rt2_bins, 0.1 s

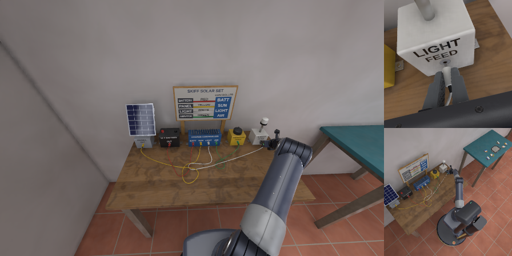R 691 -427 55, 73 -1 -68, -1 -100 0, 13. Base. Camera 28 147 755, 78 -4 -62, -5 -100 0

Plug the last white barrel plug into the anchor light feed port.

0 130 128 128 128 128 128 255 128 128 128
